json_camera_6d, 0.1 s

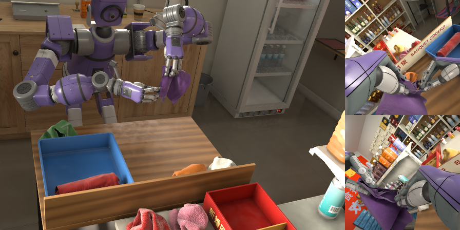R -57 -96 1393, 89 -4 45, 41 49 -77, 0, tips 14 44 125, 24 48 125, 3 51 127, -13 47 122. L -17 -163 1368, -16 84 52, -21 -54 81, 0, tips 14 -37 126, 22 -51 126, 3 -52 127, -13 -48 122. Base. Camera 927, 16 -84 -52
{"right": {"position": [-0.057, -0.096, 1.393], "rotation": [0.195, -0.869, -0.455, 0.411, 0.493, -0.767], "gripper": 0.000, "thumb": [0.014, 0.044, 0.125], "index": [0.024, 0.048, 0.125], "middle": [0.003, 0.051, 0.127], "ring": [-0.013, 0.047, 0.122]}, "left": {"position": [-0.017, -0.163, 1.368], "rotation": [-0.964, -0.018, -0.265, -0.214, -0.540, 0.814], "gripper": 0.000, "thumb": [0.014, -0.037, 0.126], "index": [0.022, -0.051, 0.126], "middle": [0.003, -0.052, 0.127], "ring": [-0.013, -0.048, 0.122]}, "base": [0.000, 0.000, 0.000]}

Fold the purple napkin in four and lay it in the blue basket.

{"right": {"position": [-0.065, -0.101, 1.386], "rotation": [0.195, -0.869, -0.455, 0.411, 0.493, -0.767], "gripper": 0.000, "thumb": [0.017, 0.065, 0.117], "index": [0.020, 0.037, 0.120], "middle": [0.004, 0.041, 0.123], "ring": [-0.013, 0.048, 0.122]}, "left": {"position": [-0.017, -0.163, 1.368], "rotation": [-0.964, -0.017, -0.265, -0.214, -0.540, 0.814], "gripper": 0.000, "thumb": [0.017, -0.063, 0.117], "index": [0.020, -0.039, 0.121], "middle": [0.005, -0.043, 0.123], "ring": [-0.013, -0.047, 0.122]}, "base": [0.000, 0.000, 0.000]}
